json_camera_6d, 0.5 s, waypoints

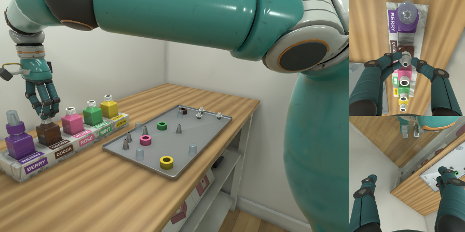R 414 -254 655, -3 92 39, -95 9 -30, 126, tips 0 -75 146, 12 74 147, -12 74 147. L -361 -12 600, -4 92 39, -87 -23 44, 18, tips 0 17 145, 12 -17 146, -12 -18 146. Base. Camera 1170, 3 -92 -39
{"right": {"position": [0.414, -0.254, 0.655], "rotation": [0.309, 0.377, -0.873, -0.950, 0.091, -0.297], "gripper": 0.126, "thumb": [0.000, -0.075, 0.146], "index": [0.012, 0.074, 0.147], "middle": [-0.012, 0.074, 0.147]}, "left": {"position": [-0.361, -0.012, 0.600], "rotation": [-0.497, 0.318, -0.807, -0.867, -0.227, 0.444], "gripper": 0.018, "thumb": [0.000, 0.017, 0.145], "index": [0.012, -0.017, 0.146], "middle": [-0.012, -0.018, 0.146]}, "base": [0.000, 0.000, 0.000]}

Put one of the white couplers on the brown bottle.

{"right": {"position": [0.414, -0.254, 0.655], "rotation": [0.309, 0.377, -0.873, -0.950, 0.091, -0.297], "gripper": 0.126, "thumb": [0.000, -0.075, 0.146], "index": [0.012, 0.074, 0.147], "middle": [-0.012, 0.074, 0.147]}, "left": {"position": [-0.361, -0.002, 0.604], "rotation": [-0.497, 0.318, -0.807, -0.867, -0.227, 0.444], "gripper": 0.002, "thumb": [0.000, 0.011, 0.143], "index": [0.012, -0.013, 0.145], "middle": [-0.012, -0.014, 0.145]}, "base": [0.000, 0.000, 0.000]}
